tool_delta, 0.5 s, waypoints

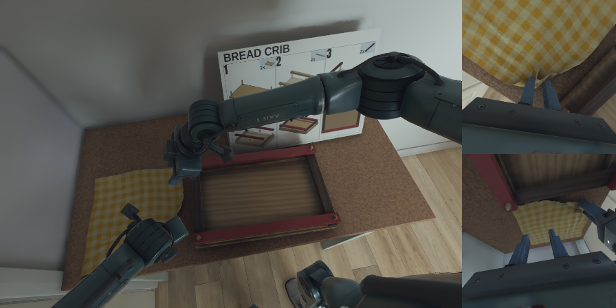R -159 522 239, -49 87 -8, 17 0 -99, 38. L -179 619 97, -12 98 17, 82 0 57, 18. Base. Camera 639, -3 88 48, 100 3 0

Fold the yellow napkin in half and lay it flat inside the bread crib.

R500500500500501500499 L507498483500498500520 B500500500
